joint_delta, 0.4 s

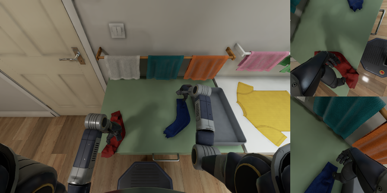R joints 14 22 -5 73 11 -58 -15, 578 -262 878, 0 0 -100, 100 5 0, 37, tips 15 21 124, 21 73 125, 4 73 125, -13 73 122, -28 76 109. L joints -16 -12 10 111 6 -91 -27, 292 179 872, -38 25 -89, -74 49 46, 50, tips 15 -15 124, 21 -79 126, 4 -79 125, -13 -80 122, -28 -82 109. Torso joints 708. Base. Head 0 55. Camera 105 0 1558, 57 0 -82, 0 -100 0

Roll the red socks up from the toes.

R500501500499500500500501t500500500i500499500m500500500r500500500l500499500 L538370532569621668423509t500505500i500496500m500496500r500496500l500496500 B500500500
